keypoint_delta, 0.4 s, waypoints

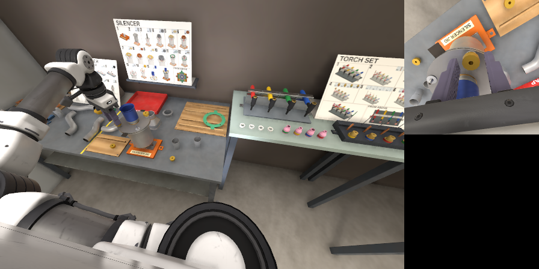R -359 382 416, -1 100 0, -86 0 52, 35. Base. Head 11 49. Camera 609, 0 75 66, 100 0 0

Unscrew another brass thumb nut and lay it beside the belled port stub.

R503507503461499473540500525 B500500500 E500500
